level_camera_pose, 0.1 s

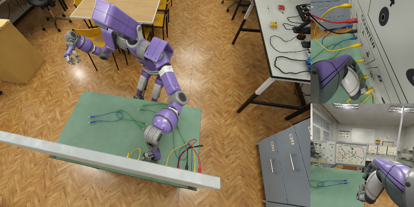R -621 786 795, 38 75 -54, -36 -42 -83, 10, tips 18 29 107, 17 65 108, 6 44 74, -10 40 66. L -88 855 118, -67 68 -31, -74 -65 16, 0, tips 20 -35 107, 18 -56 109, 6 -46 62, -10 -43 56. Base. Camera 1018, -4 87 49, 100 4 0
R345696449538575446464458417010t500500500i500500500m500500500r500500500 L478714279433568469426435516000t500500500i500500500m500500500r500500500 B500500500

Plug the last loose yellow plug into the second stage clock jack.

Rt500499500 Lt503476483i506521484m500500499
